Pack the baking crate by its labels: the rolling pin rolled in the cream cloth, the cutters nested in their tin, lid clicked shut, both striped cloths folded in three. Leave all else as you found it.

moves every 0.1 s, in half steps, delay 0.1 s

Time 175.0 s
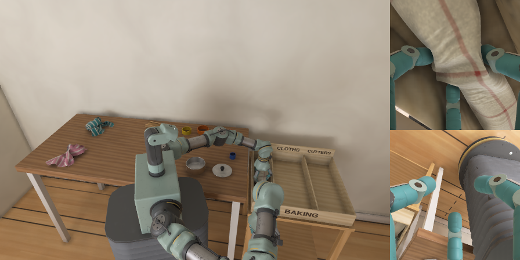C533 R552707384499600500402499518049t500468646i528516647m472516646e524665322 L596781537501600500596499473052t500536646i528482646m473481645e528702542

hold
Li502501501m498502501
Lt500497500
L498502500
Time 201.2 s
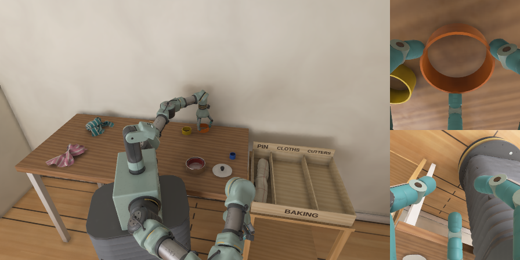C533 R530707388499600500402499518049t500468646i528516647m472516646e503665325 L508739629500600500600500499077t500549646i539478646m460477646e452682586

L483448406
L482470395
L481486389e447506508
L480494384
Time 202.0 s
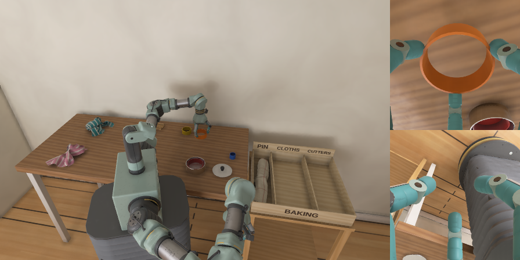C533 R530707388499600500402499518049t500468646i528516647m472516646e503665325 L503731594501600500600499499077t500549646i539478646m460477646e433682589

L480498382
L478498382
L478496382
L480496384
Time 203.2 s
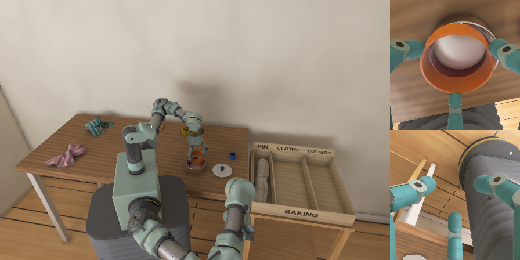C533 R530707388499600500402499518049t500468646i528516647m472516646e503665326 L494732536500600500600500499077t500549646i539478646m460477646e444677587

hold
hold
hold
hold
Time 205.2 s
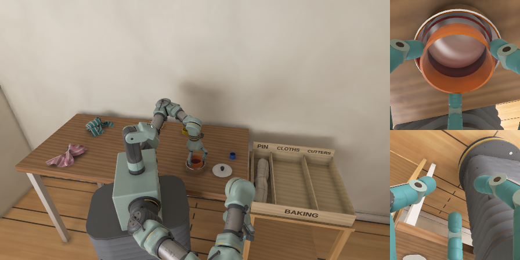C533 R530707388499600500402499518049t500468646i528516647m472516646e503665326 L494737533500600500600500499077t500549646i539478646m460477646e448677586

L498514500
L498510500
hold
hold
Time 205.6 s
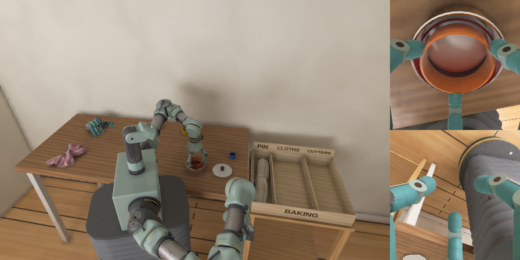C533 R530707388499600500402499518049t500468646i528516647m472516646e503665326 L494740533500600500600500499077t500549646i539478646m460477646e448679587

hold
Lt500493500i490506499m510505499
Lt500498500i497502500m503502500
Lt500501500i501500500m499500500
Lt500502500i502499500m498499500
Lt500503500i503498500m497498500
Lt500504500i503498500m497498500
Lt500502500i504497500m496498500
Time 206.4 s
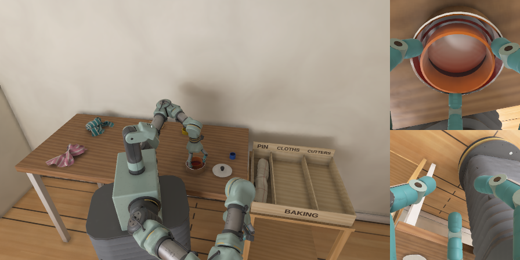C533 R530707388499600500402499518049t500468646i528516647m472516646e503665326 L494740533500600500600500499082t500551647i541477647m458477647e448679587

Lm497498500
Lt500499500
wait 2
L496478509
L495462523
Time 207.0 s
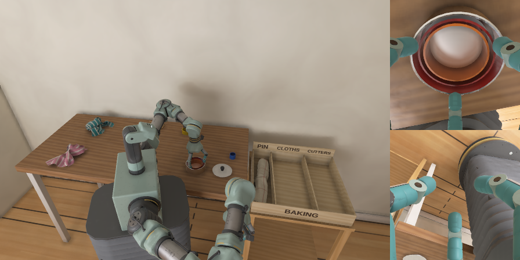C533 R530707388499600500402499518049t500468646i528516647m472516646e503665326 L494740533500600500600500499090t500553647i545474647m454474647e448679587

L490452553
L486462579
L482476603
L482488613
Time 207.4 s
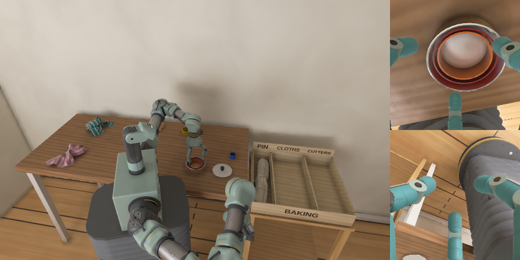C533 R530707388499600500402499518049t500468646i528516647m472516646e503665326 L493734540500600500600500499090t500553647i546474647m454474647e441679588

L480496619
L480498621
L480498621
L480498621
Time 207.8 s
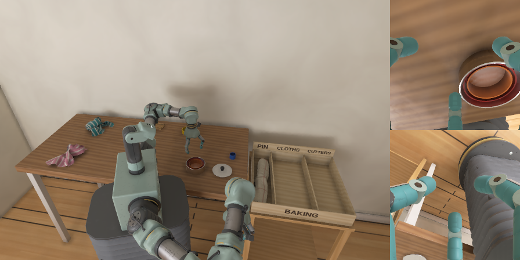C533 R530707388499600500402499518049t500468646i528516647m472516646e503665326 L490733560500600499600500499090t500553647i546474647m454474647e427687590

L480498621
L480498621
L480498621
L482498621
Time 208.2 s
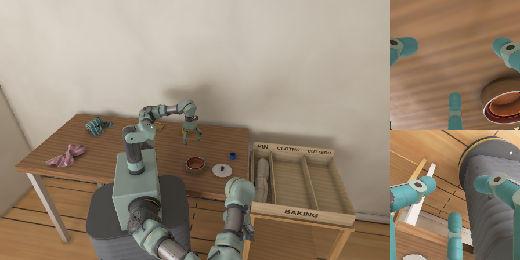C533 R530707388499600500402499518049t500468646i528516647m472516646e503665326 L487733578500600499600500499090t500553647i546474647m454474647e419693590

L482498621
L482496621
L480496621
L480498619
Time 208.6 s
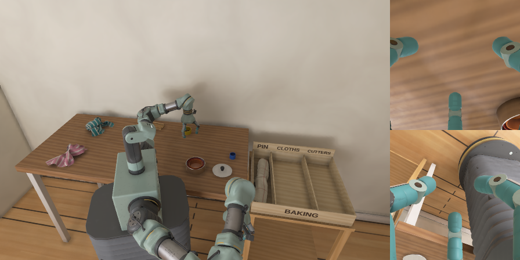C533 R530707388499600500402499518049t500468646i528516647m472516646e503665326 L483733599500600499600500499090t500553647i546474647m454474647e417695590

L481506617
L483516609
L486522587
L490524561
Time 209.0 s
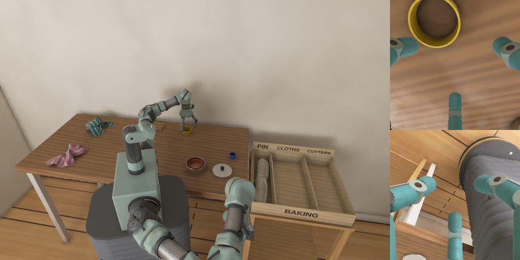C533 R530707388500600500402499518049t500468646i528516647m472516646e503665326 L480734622500600499600500499090t500553647i546474647m454474647e420693590

L495514532
hold
hold
hold
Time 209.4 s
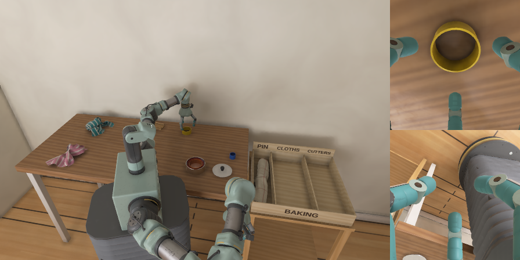C533 R530707388499600500402499518049t500468646i528516647m472516646e503665326 L478738630500600500600500499090t500553647i546474647m454474647e422692590

hold
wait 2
L499496496
hold
hold
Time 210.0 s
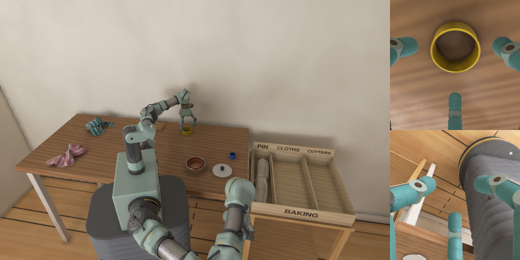C533 R530707388499600500402499518049t500468646i528516647m472516646e503665326 L478738630500600500600500499090t500553647i546474647m454474647e422692590

hold
L499502498
L498510500
L498520500
L498526500
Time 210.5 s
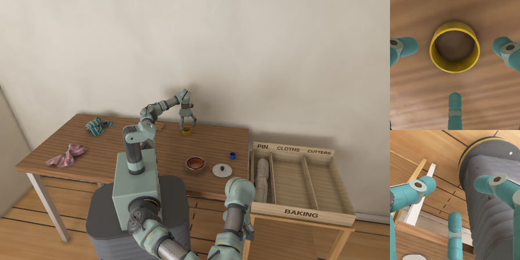C533 R530707388499600500402499518049t500468646i528516647m472516646e503665326 L479739630500600500600500499090t500553647i546474647m454474647e422692590

L498528500
L497528497
L497524497
L499516498
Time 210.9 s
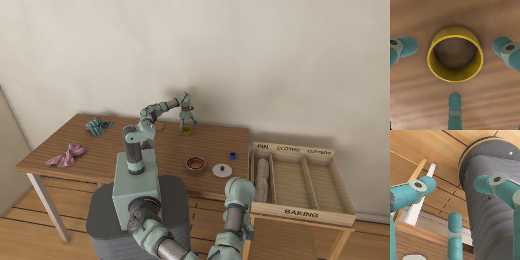C533 R530707388499600500402499518049t500468646i528516647m472516646e503665326 L479743630500600500600500499090t500553647i546474647m454474647e421693590

L499508498
hold
hold
hold
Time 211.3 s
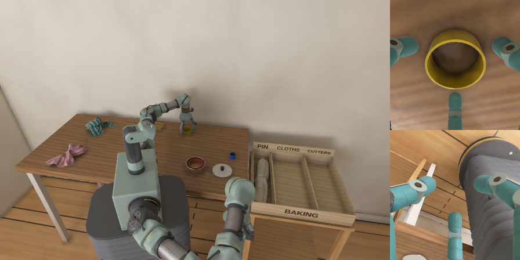C533 R530707388499600500402499518049t500468646i528516647m472516646e503665326 L479747630500600500600500499090t500553647i546474647m454474647e421694590

Lt500496500i496502500m504502500
Lt500495500
Lt500495500i496502500m504502500
Lt500495500i496502500m504502500
Lt500495500i496503500m504502500
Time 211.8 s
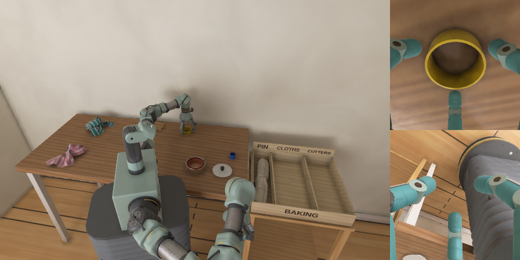C533 R530707388499600500402499518049t500468646i528516647m472516646e503665326 L478747630500600500600500499080t500548647i542476647m458476647e421694590

Lt500495500i496503500m504503500
Lt500495500i496503500m504503500
Lt500495500i495502500m504503500
Lt500495500i495502500m505502500
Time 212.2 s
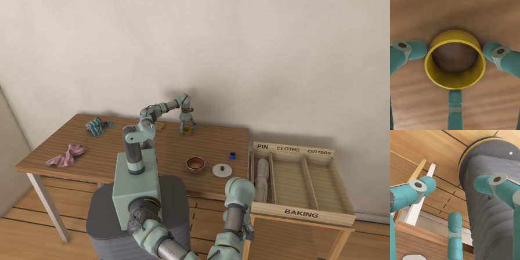C533 R530707388499600500402499518049t500468646i528516647m472516646e503665326 L478747630500600500600500499070t500542647i538479647m462478647e421694590

Lt500495500i495502500m505502500
Lt500498500i498502500m502501500
Lt500495498i493505498m507504498
Lt500491498i488507497m512507497
Lt500490497i486508496m513508496
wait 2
L499474494500502500500t500490498
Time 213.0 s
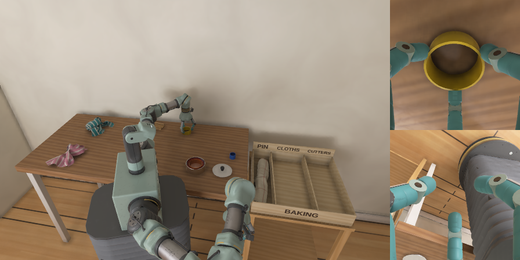C533 R530707388499600500402499518049t500468646i528516647m472516646e503665326 L478747630500600500600500499062t500539646i534480646m466480646e421694590

L501452488
L503428468
L507422446
L510430424
